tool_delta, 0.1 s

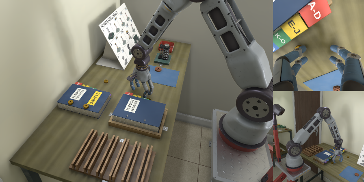R 61 716 853, 5 100 6, -69 -1 72, 65, tips 18 -41 146, 18 40 146, -18 40 147, -18 -41 147. Base. Camera 747, 3 65 76, 100 -5 0

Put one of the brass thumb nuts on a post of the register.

R497487492499500490501t500500500i500500500m500500500r500500500 B500500500
